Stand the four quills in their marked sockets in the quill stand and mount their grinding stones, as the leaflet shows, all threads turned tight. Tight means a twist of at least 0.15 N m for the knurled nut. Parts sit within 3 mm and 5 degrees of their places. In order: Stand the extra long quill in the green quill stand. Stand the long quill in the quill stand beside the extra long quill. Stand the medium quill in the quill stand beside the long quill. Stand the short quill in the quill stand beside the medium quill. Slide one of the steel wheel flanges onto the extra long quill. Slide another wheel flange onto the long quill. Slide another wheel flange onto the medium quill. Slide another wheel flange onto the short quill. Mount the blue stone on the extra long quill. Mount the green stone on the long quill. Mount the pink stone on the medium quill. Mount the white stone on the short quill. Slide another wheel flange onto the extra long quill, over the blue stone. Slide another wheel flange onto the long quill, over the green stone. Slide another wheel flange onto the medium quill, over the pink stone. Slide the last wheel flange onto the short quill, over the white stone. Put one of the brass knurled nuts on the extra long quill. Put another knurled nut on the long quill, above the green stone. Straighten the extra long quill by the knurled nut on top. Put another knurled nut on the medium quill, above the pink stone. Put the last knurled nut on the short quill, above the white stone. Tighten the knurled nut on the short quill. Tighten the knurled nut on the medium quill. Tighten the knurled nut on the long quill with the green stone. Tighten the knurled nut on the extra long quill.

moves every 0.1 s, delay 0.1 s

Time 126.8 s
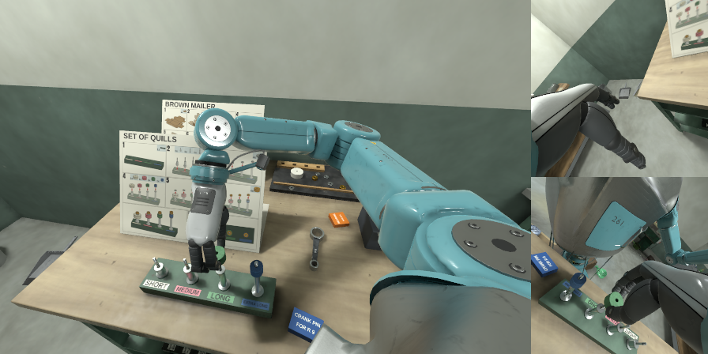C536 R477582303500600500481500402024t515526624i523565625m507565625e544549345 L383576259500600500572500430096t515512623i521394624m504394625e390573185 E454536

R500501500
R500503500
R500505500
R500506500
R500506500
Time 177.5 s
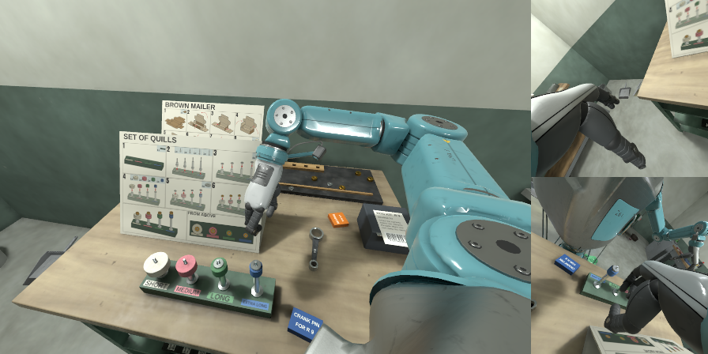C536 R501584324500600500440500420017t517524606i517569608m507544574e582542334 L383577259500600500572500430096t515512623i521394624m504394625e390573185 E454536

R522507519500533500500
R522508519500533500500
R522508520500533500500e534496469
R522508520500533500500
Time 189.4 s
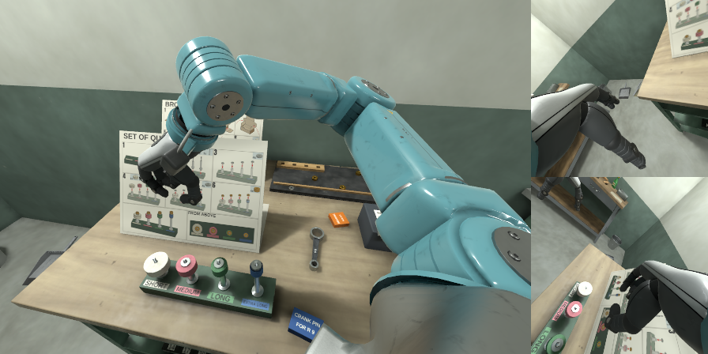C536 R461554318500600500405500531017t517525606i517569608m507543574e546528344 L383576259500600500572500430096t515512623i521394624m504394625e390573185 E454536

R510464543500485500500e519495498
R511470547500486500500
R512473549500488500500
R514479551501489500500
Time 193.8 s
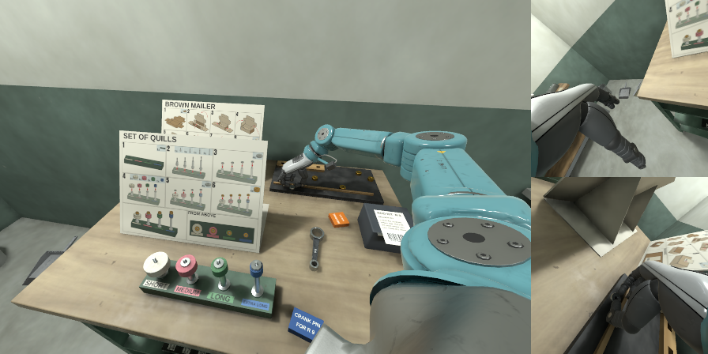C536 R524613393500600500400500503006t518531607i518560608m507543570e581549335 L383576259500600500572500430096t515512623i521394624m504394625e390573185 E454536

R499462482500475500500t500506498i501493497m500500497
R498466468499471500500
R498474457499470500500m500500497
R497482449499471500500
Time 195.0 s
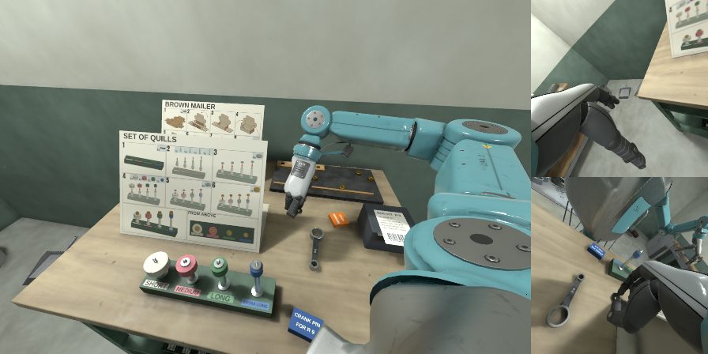C536 R517591334500600501455501411006t518532607i518560609m507544563e590542329 L383576259500600500572500430096t515512623i521394624m504394625e390573185 E454536

R468490452499482500500e471507520
R461490459499483500500e458508525
R455490467499485500500e448508526
R450492475499487500500e438509524
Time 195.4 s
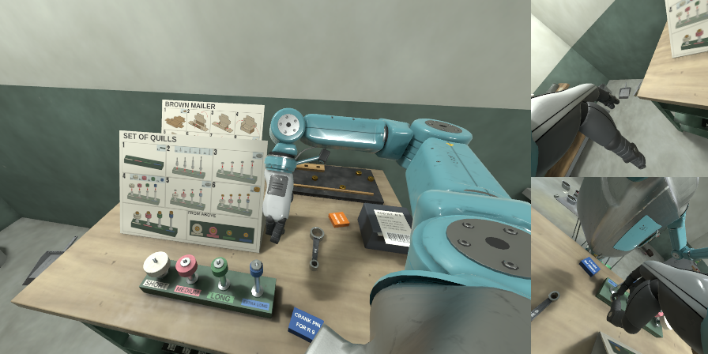C536 R501587316500600501478501402006t518532607i518560609m507544563e573546339 L383576259500600500572500430096t515512623i521394624m504394625e390573185 E454536

R447492482499488500500m500501499e434506520
R445492489499489500500
R444491494500491501500
R444492496500493501500
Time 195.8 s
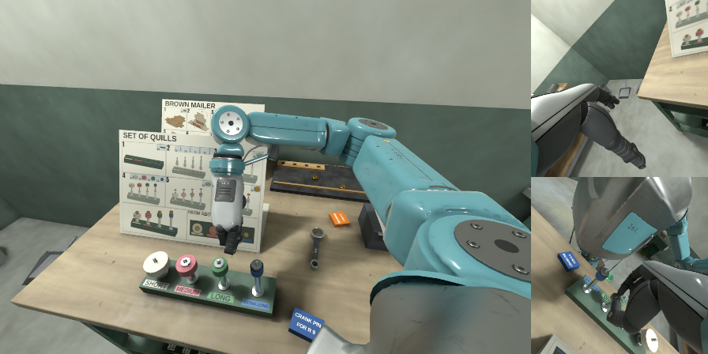C536 R478583311501600500494500400006t518532607i518560609m507545562e544547345 L383576259500600500572500430096t515512623i521394624m504394625e390572185 E454536

R444493497500494501500
R444495499500494501500
R445497499501495501500e444493485
R449503499501496501500e450494482
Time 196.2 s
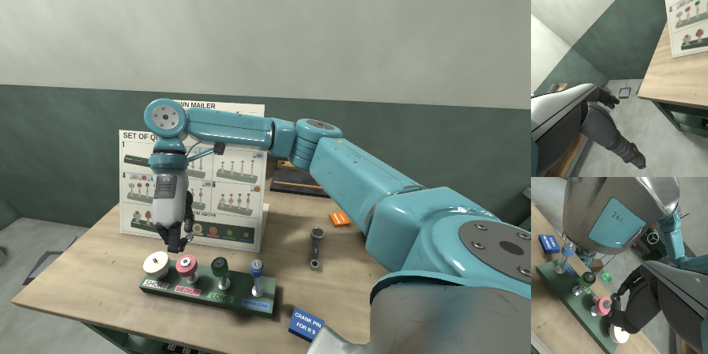C536 R455581310501600500503500400006t518532607i518560609m507545562e518546341 L383576259500600500572500430096t515512623i521394624m504394625e390572185 E454536

R455510499e457498481
R466521500500498500500
R478528501500498501500
R489531501
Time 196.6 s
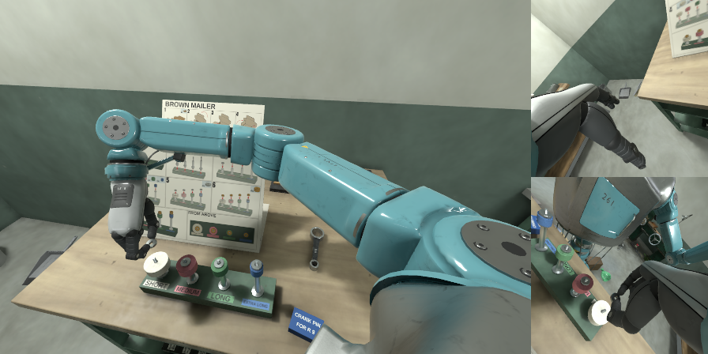C536 R440588309501600499507499400006t518532607i518560609m507545562e503548333 L383576259500600500572500430096t515512623i521394624m504394625e391573185 E454536

R497527501501499501500
R500517501
hold
hold
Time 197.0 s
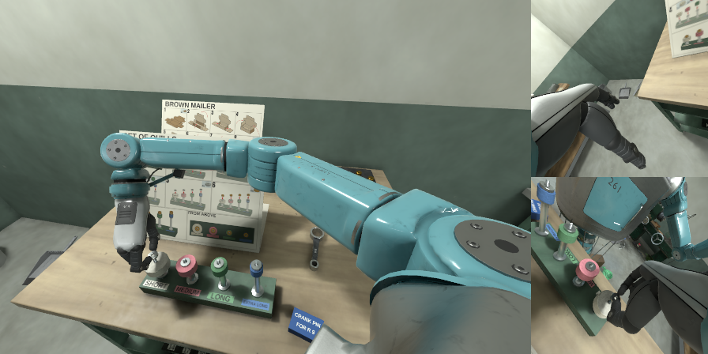C536 R439596309500600500508500400006t518532607i518560609m507545562e502552332 L383576259500600500572500430096t515512623i521394624m504394625e390573185 E454536

hold
R500500500
R499501499
R499502499499500500500
R499502500
R499503500
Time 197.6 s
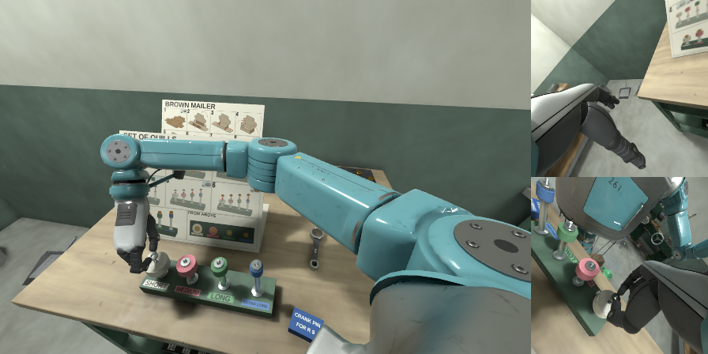C536 R438596309500600500508500400006t518532607i518560609m507545562e502552332 L383576259500600500572500430096t515512623i521394624m504394625e390573185 E454536

R500504500
R500505500
R500506500
R500506500
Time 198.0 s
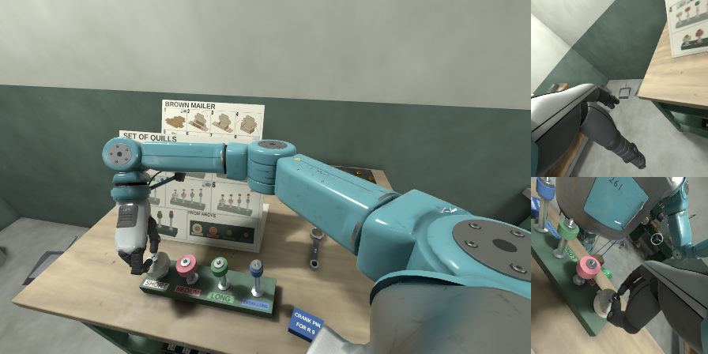C536 R438598309500600499508499400006t518532607i518560609m507545562e502553332 L383576259500600500572500430096t515512623i521394624m504394625e390573185 E454536

R500506500
R500505500
R500504500
hold
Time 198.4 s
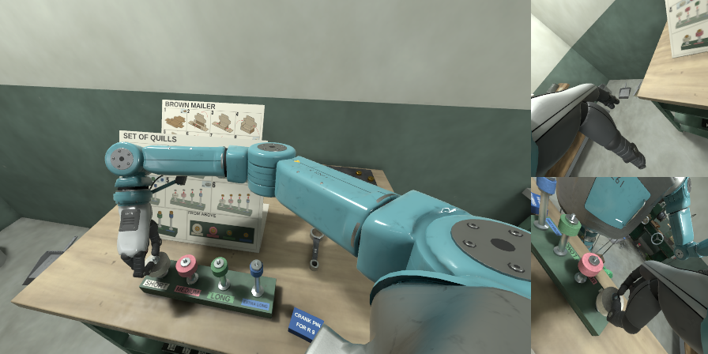C536 R438600309500600499508499400006t518532607i518560609m507545562e502554332 L383576259500600500572500430096t515512623i521394624m504394625e390573185 E454536

R500500500
hold
Rt499504498i501494497
R500499500t500501499i501498499
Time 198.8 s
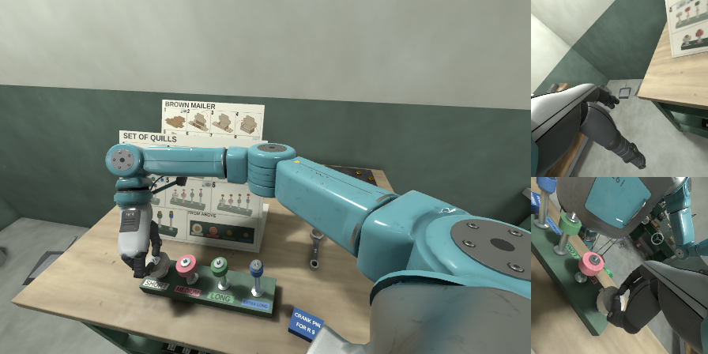C536 R438601309500600499508499400006t518532607i518560609m507545562e502554332 L383576259500600500572500430096t515512623i521394624m504394625e390573185 E454536

R500498500t500499500i500501500
R500497500
R500495500t500497501i499502500
R500492500t500494500i499507499m500499504
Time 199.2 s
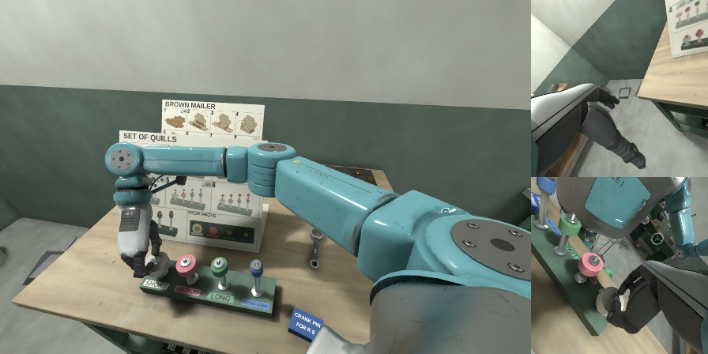C536 R438600309500600499508499400007t518531607i518561609m507545562e502554332 L383576259500600500572500430096t515512623i521394624m504394625e390573185 E454536

R500489500t499493499i499509499m500499506
R500492500t499496499i499506499m500500506
Rm499500506
Rm499499505
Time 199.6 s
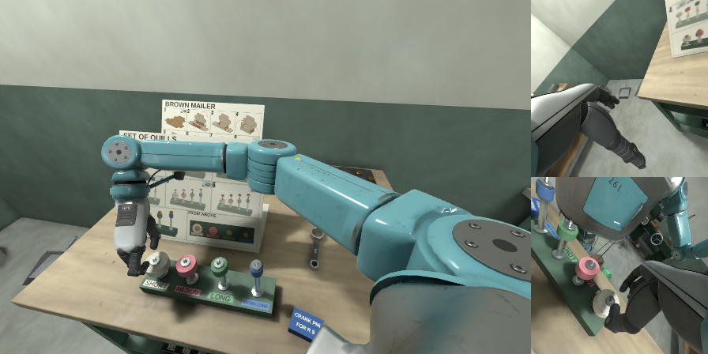C536 R438596309500600499508499400018t517524606i517569608m507545569e502552332 L383576259500600500572500430096t515512623i521394624m504394625e390573185 E454536

Rm500499504
hold
Rt501499503i500503505m500500504
Rt501490512i500514514m499503520
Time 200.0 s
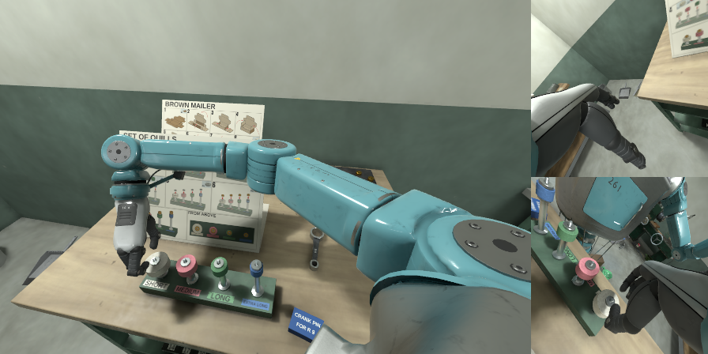C536 R438596309500600499508499400018t517524607i517570609m506543574e502552332 L383576259500600500572500430096t515512623i521394624m504394625e390573185 E454536

Rt502478517i502527516m498525542
Rt498468512i504530509m500549545
Rt498475505i506521502m501557529
Ri505509499m502533509
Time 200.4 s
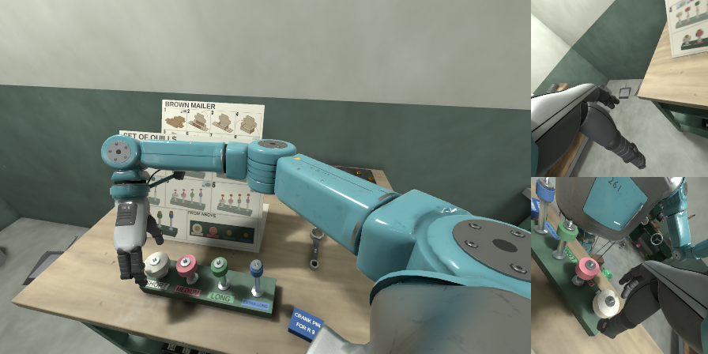C536 R438597309500600499508499400088t517493624i520604624m505588625e502552332 L383576259500600500572500430096t515512623i521394624m504394625e390573185 E454536

Rt499494499m501519500
hold
Ri501501500
R500498500500501500500t499502501i501495502m500497500e501496501
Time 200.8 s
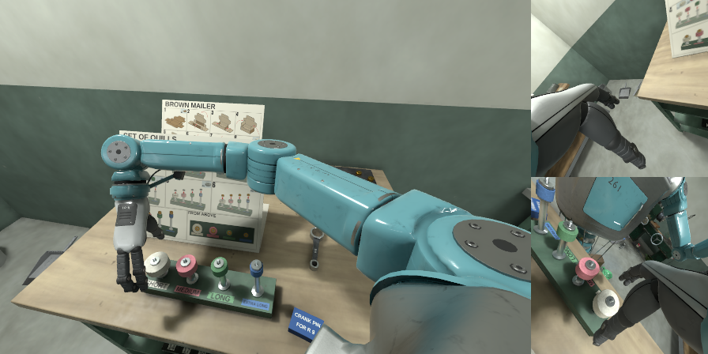C536 R438597309500600499508499400096t516488623i523605624m506606625e502552332 L383576259500600500572500430096t515512623i521394624m504394625e390573185 E454536

R501485500500507500500t499508501i500487501m500491500e508490506
R504470501500514500500t500512501i500485501m500488500
R516465503500519500500t500513501i500489500m500488500
R529468506500520500500i500490500m500488500
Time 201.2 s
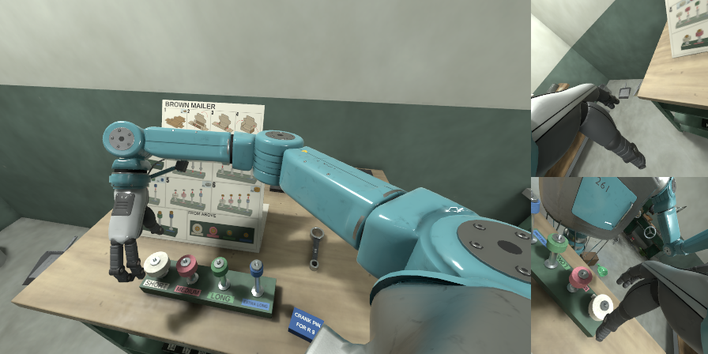C536 R441587310500600500491500400079t515499626i524590625m506594625e509548337 L383576259500600500572500430096t515512623i521394624m504394625e391573185 E454536

R541478509500521500500t500505499i500488500m500488500
R549488510499521500500t500503498i500489500m500488500e566496519
R553498511499521500500t500508499i500489500m500488500e572498513
R555503511499521500500t500510500i500489500m500488500e573500505
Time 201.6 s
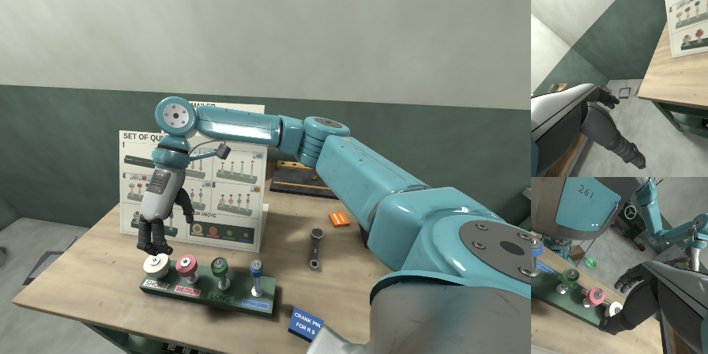C536 R460581314499600500460500408056t515507624i524577626m506578625e536546345 L383576259500600500572500430096t515512623i521394624m504394625e390573185 E454536

R555506511499521499500t500512500i500494500m500495500e574500498
R555507511499521499500t500511500i500496500m500495500
R555507511499520499500t500511500m500496500
R555506512500520500500t500501500i500497500m500497500
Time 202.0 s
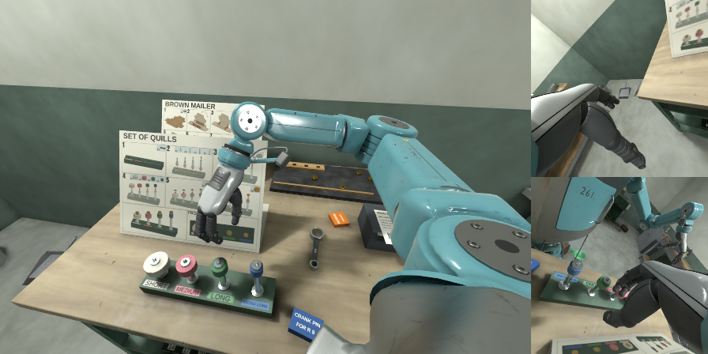C536 R484583318499600500434499425035t515520625i524569626m506570625e568545341 L383576259500600500572500430096t515512623i521394624m504394625e390573185 E454536

R555506513500521500500t500500499i500499500
R554507515500521499500t500501500
R553507517499521499500t500506499i500499499m500498499
R553506519499521499500t500501500i500501500m500499500
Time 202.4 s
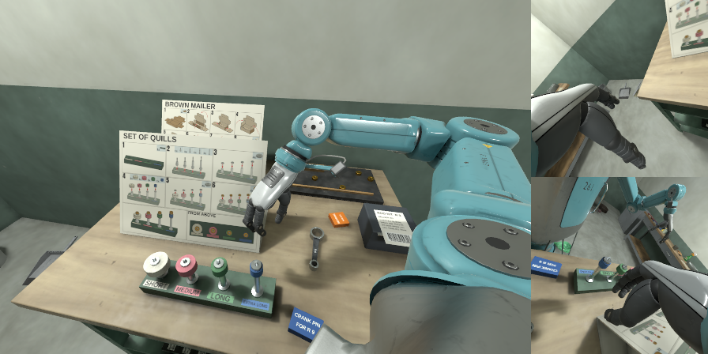C536 R507586325499600500414499449031t515523624i524568625m506569625e595540324 L383576259500600500572500430096t515512623i521394624m504394625e390573185 E454536

R553506521500521500500t500501500i500501500e543488448
R552507523501521500500t500503500i500499500m500498500
R550507525500521499500t500499500i500500499m500501500
R549507527500521499500t500501500i500501500
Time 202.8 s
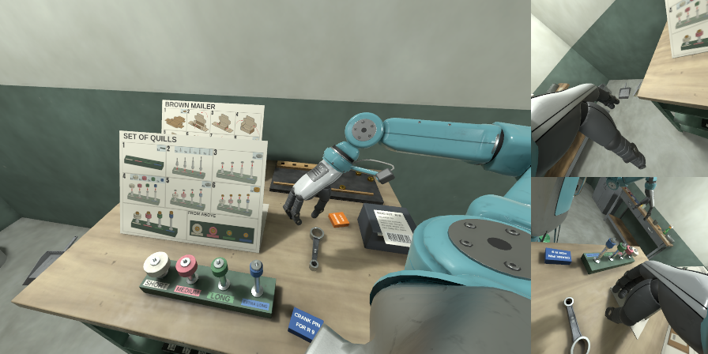C536 R529589334499600500402499478028t515525624i524567625m506567625e611535303 L383576259500600500572500430096t515512623i521394624m504394625e390573185 E454536

R547507530500520499500
R547507531500520499500
R545506533500521499500
R543506535500521500500
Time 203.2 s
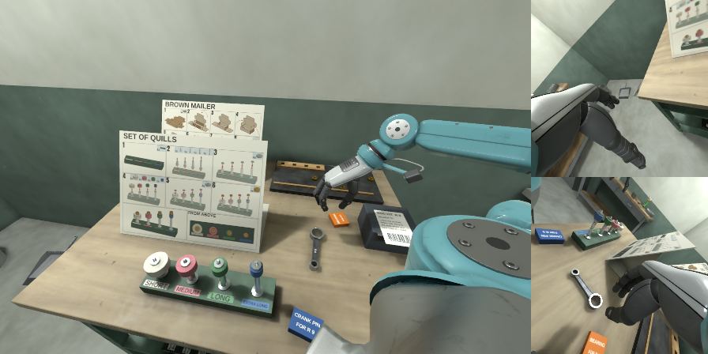C536 R549592348500600500400500508030t515525624i524569625m506569625e615533292 L383576259500600500572500430096t515512623i521394624m504394625e390573185 E454536

R542507537500521500500
R541507539501521499500e500504501
R539506540501521499500
R537506541501521499500
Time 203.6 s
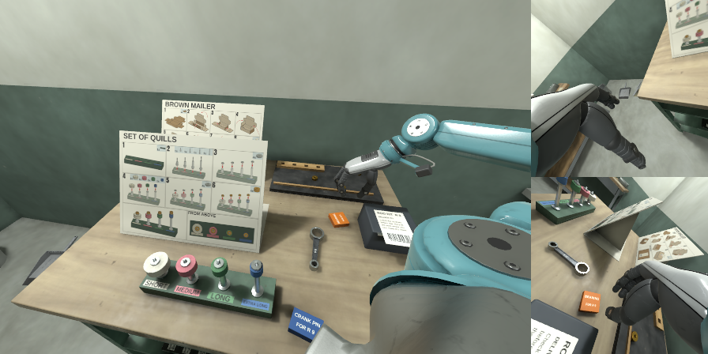C536 R567594364499600500408499539030t515525624i524569625m506569625e615534292 L383576259500600500572500430096t515512623i521394624m504394625e390573185 E454536

R537507542500521499500
R537507543500521499500
R536506543500521499500
R535506543501522499500
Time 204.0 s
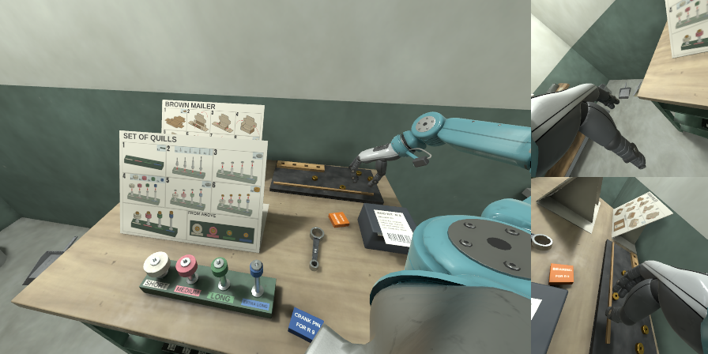C536 R583597382500600499424500565030t515525624i524569625m506569625e612535300 L383576259500600500572500430096t515512623i521394624m504394625e390573185 E454536

R535507543501522500500
R535508542501521500500
R532511539501521499500
R527516534500521499500
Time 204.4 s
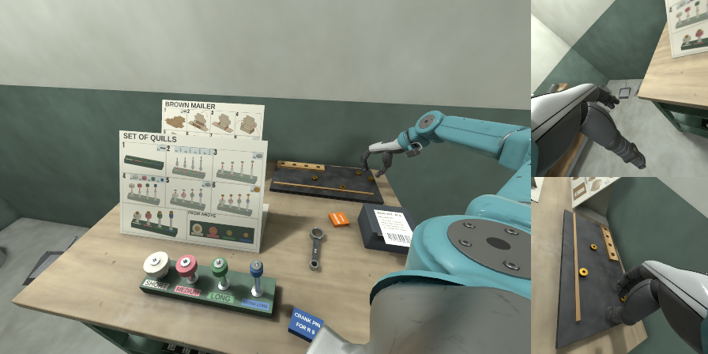C536 R596600397499600500445500583030t515525624i524569625m506569625e608538308 L383576259500600500572500430096t515512623i521394624m504394625e390573185 E454536

R517521522500518499500
R508524512501513499500
R502517504501507499500
R500507501
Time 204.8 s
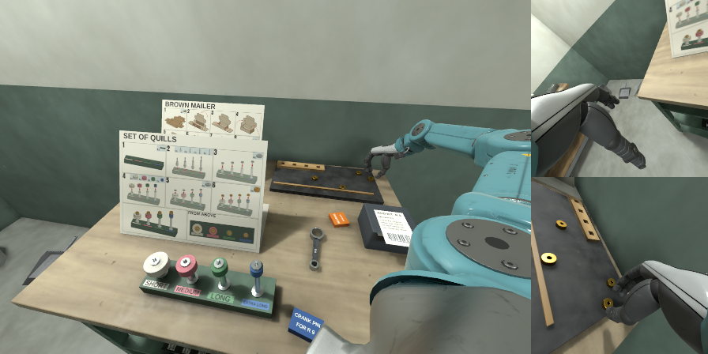C536 R603609405500600500466500594030t515525624i524569625m506569625e603541316 L383576259500600500572500430096t515512623i521394624m504394625e390573185 E454536

hold
hold
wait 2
R499507500500501500500t500504500i500495500m500495500
R499513500
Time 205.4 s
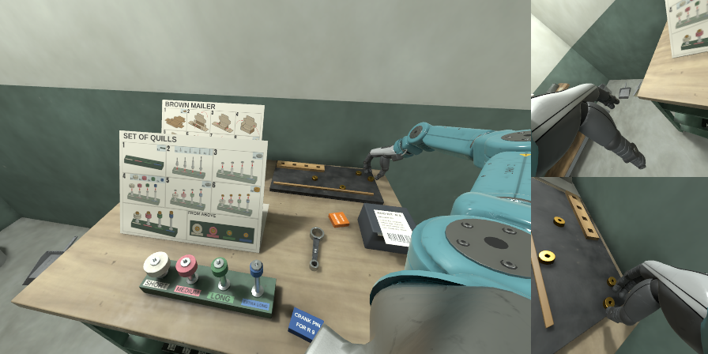C536 R603609405500600500466500594029t515525624i524569625m506569625e603541316 L383576259500600500572500430096t515512623i521394624m504394625e390573185 E454536

R499511501i500495500m500495500
R500506501t500503500i500495500m500495500
R500503500t500498500i500495500m500495500
Ri500495500m500495500
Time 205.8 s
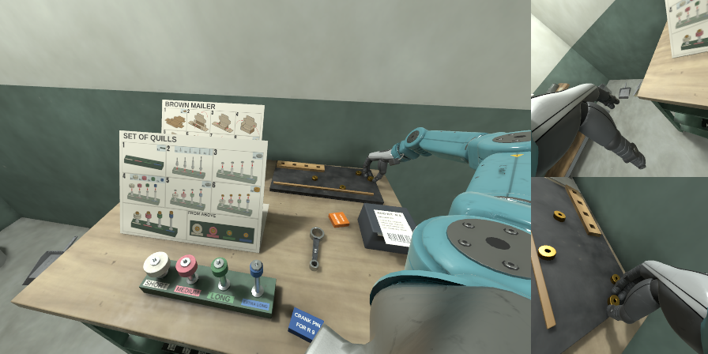C536 R603613406500600500467500594019t516529624i524563625m506563625e602542317 L383576259500600500572500430096t515512623i521394624m504394625e390573185 E454536

Ri500494500m501500500
Ri500494500m500501500
Ri500494500
Rt500504500i499498499m500497499
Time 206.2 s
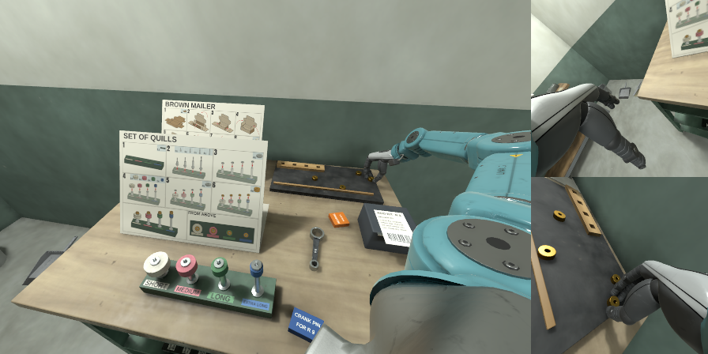C536 R602613406500600500467500594018t515526624i524557626m506561626e602542318 L383576259500600500572500430096t515512623i521394624m504394625e390573185 E454536

Rt501510498i499497498m500494498
R500499499500499500500t501515496i498495497m500492497
R496489496500494500500t501514496i499494497
R490478493500487500500t501514496i499493497m499493497
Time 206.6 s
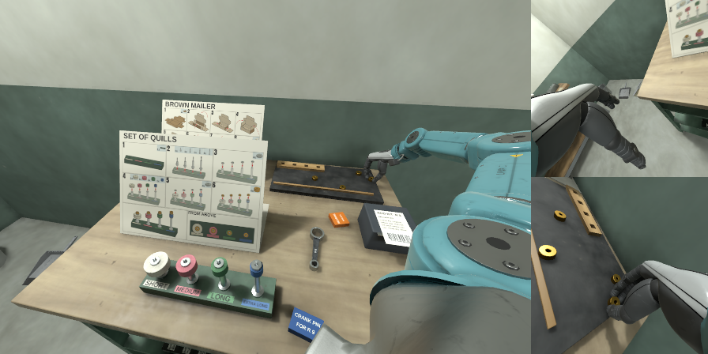C536 R602613405500600500466500594014t516529624i523556625m507558625e602541316 L383576259500600500572500430096t515512623i521394624m504394625e390573185 E454536

R478476484500479500500t501513497i499493498
R467480475500472500500
R461483470500469500500
R459484469499468500500
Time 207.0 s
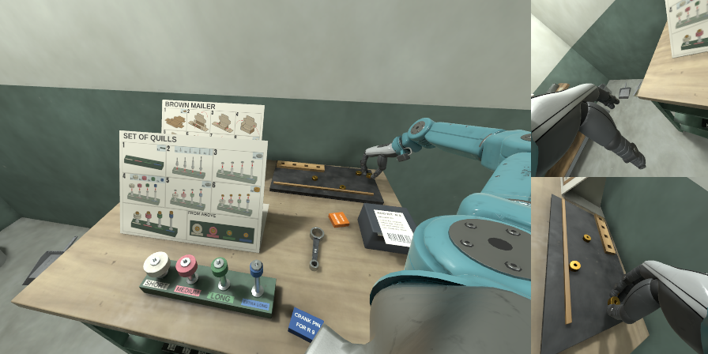C536 R592604397501600501437500577013t516529624i524556625m506558625e607539310 L383576259500600500572500430096t515512623i521394624m504394625e390573185 E454536

R458485469499467501500
R458486468499467501500
R458486468499468501500
R458485468499468500500
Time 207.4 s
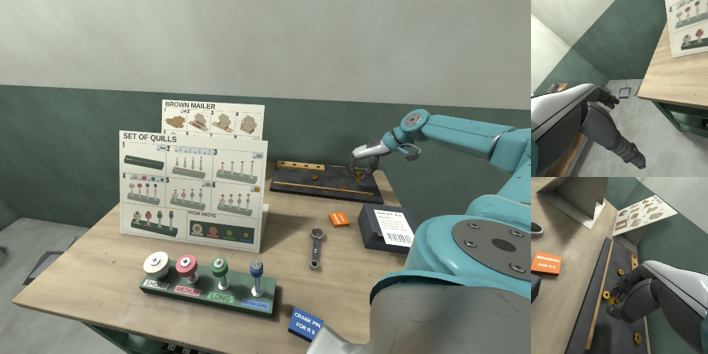C536 R574597384500600500408500540013t516529624i524556625m506558625e608538308 L383576259500600500572500430096t515512623i521394624m504394625e390573185 E454536

R458485468499468500500
R459486467499467501500
R460486466499467501500
R460485465499468501500
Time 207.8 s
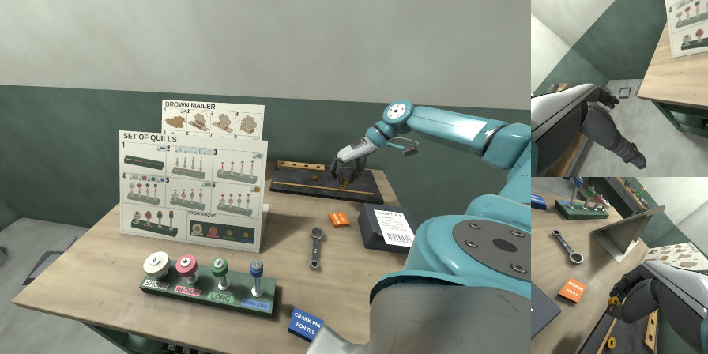C536 R557591370500600501400500494013t516529624i524556625m506558625e607538310 L383576259500600500572500430096t515512623i521394624m504394625e390573185 E454536

R460485464499468500500
R461485464499468500500
R462486463499468501500
R463486462499468501500
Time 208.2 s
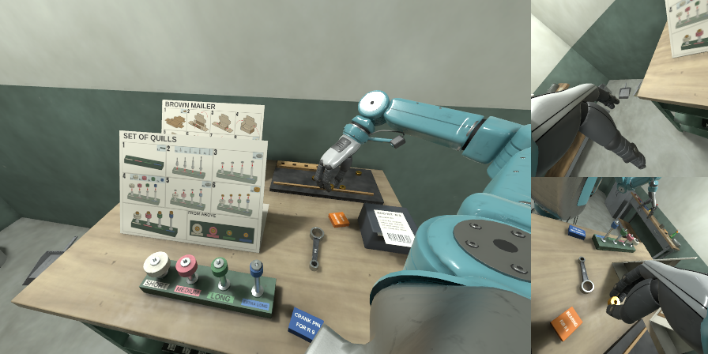C536 R541585355500600501414501449013t516529624i524556625m506558625e602539316 L383576259500600500572500430096t515512623i521394624m504394625e390573185 E454536

R465485462499468500500
R465485462499468500500
R466486461499468500500t500514496
R467486460500468500500
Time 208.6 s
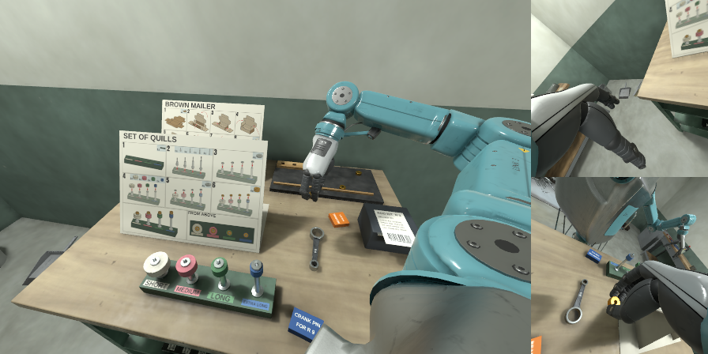C536 R528579341500600500442500419013t516529624i524556625m506558625e596540324 L383576259500600500572500430096t515512623i521394624m504394625e390573185 E454536

R468485459500468500500
R468485459499468500500e458499528
R468486459499468500500e450496527
R468486460499469500500e445494524
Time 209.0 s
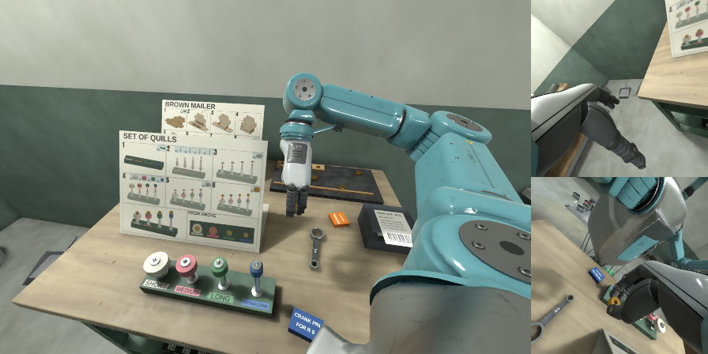C536 R512572321500600501492501400013t515529624i524556625m506558625e574540338 L383576259500600500572500430096t515512623i521394624m504394625e390573185 E454536

R469490460499469500500
R470495462499469500500
R475506468499468500500
R481516476499469501500
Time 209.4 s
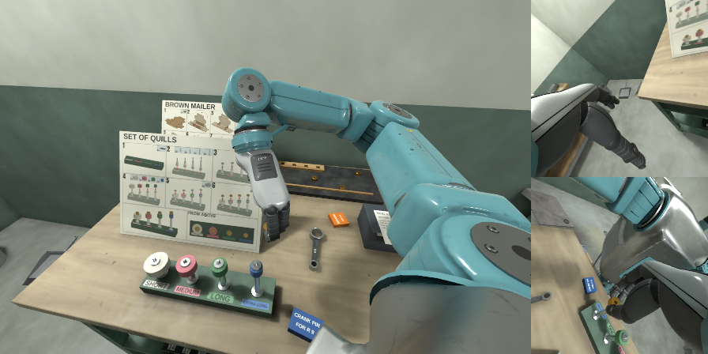C536 R499569305501600500538500407013t515529624i524556625m506558625e548540345 L383576259500600500572500430096t515512623i521394624m504394625e390573185 E454536

R490523486499475501500e465509500
R497524495500482500500e482509500
R499516499500490500500
hold
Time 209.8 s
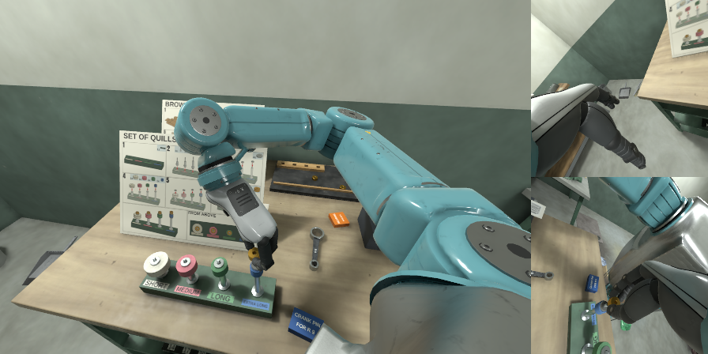C536 R495578300501600500566499425013t515529624i524556625m506558625e537543345 L383576259500600500572500430096t515512623i521394624m504394625e390573185 E454536

R500500500
hold
hold
R502501501
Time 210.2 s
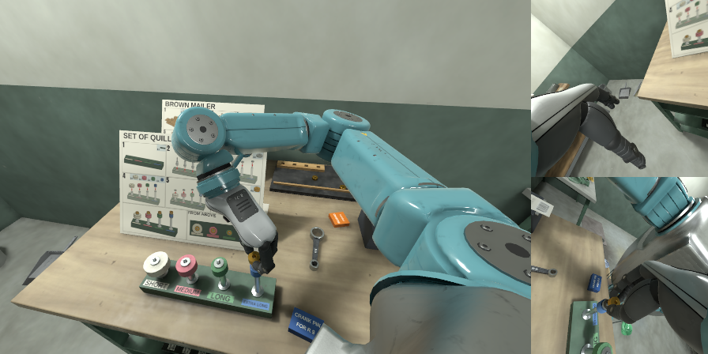C536 R495578300500600500567500426013t515529624i524556625m506558625e537543345 L383576259500600500572500430096t515512623i521394624m504394625e390573185 E454536

R503502501
R502502500
R501502500
R500503500
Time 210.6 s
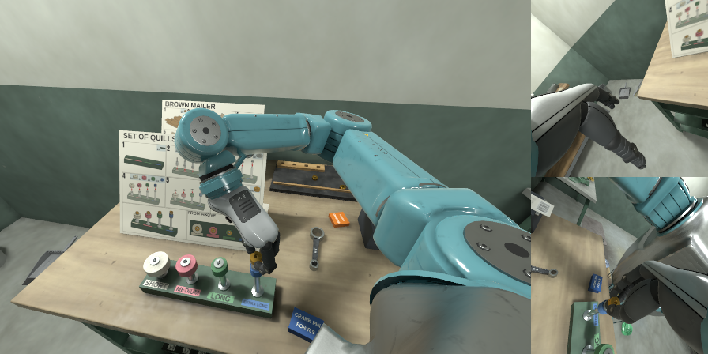C536 R496579300500600500567500426013t515529624i524556625m506558625e538543345 L383576259500600500572500430096t515512623i521394624m504394625e390573185 E454536

R500505500
R500506500
R500504500
hold
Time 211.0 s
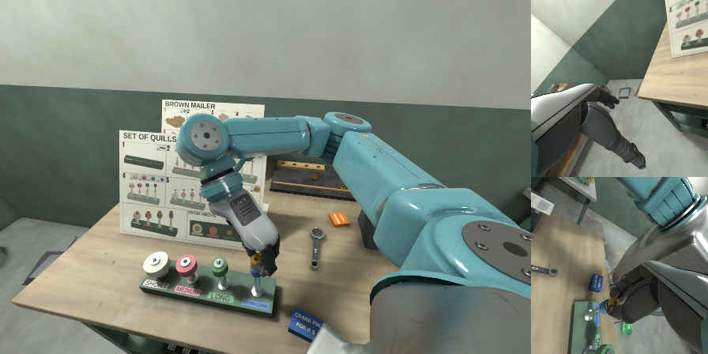C536 R496581300500600500567500426013t515529624i524556625m506558625e539544345 L383576259500600500572500430096t515512623i521394624m504394625e390573185 E454536

hold
R500500500500507500500t501516496m500492497
R500500500500516500500t501517494i498493497m500491496
R500501500500528500500
